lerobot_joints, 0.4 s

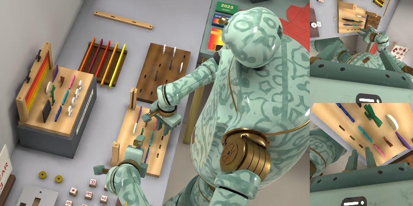R joints 3 26 -45 120 63 -126 43, 246 -136 59, 0 0 -100, 81 -59 0, 22. L joints 32 62 -40 128 125 -75 60, 314 141 298, -9 -77 -64, -7 -63 77, 110. Torso joints 466. Base. Camera 269 944 1628, 1 -61 -80, -99 -13 9
{"right_j1.pos": 3.3, "right_j2.pos": 25.7, "right_j3.pos": -45.4, "right_j4.pos": 120.3, "right_j5.pos": 63.3, "right_j6.pos": -126.1, "right_j7.pos": 42.7, "right_grip.pos": 20, "left_j1.pos": 32.1, "left_j2.pos": 62.2, "left_j3.pos": -40.1, "left_j4.pos": 127.8, "left_j5.pos": 124.9, "left_j6.pos": -75.1, "left_j7.pos": 60.5, "left_grip.pos": 100, "t1.pos": 466.0, "forward.pos": 0.0, "left.pos": 0.0, "turn_left.pos": 0.0}

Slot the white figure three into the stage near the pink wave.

{"right_j1.pos": -8.5, "right_j2.pos": 34.9, "right_j3.pos": -30.0, "right_j4.pos": 126.5, "right_j5.pos": 63.9, "right_j6.pos": -119.9, "right_j7.pos": 58.6, "right_grip.pos": 20, "left_j1.pos": 32.2, "left_j2.pos": 62.2, "left_j3.pos": -40.1, "left_j4.pos": 127.7, "left_j5.pos": 124.8, "left_j6.pos": -75.2, "left_j7.pos": 60.5, "left_grip.pos": 100, "t1.pos": 466.2, "forward.pos": 0.0, "left.pos": 0.0, "turn_left.pos": 0.0}
